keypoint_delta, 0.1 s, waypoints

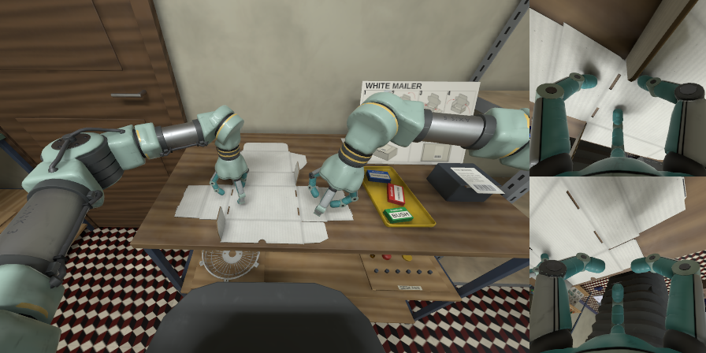R 146 386 327, -22 98 1, 47 12 -88, 40, tips 0 -28 133, 25 14 133, -25 14 132. L -98 460 441, 0 100 0, 52 1 86, 65, tips 0 40 143, 35 -20 143, -36 -20 143. Base. Head 1 42. Camera 474, 0 66 75, 100 0 0

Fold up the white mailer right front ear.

R503562476510503497511500497t500499500i500500500m500500500 L500518500498500496502501504t500498500i500505501m494505503 B500501500 E503500
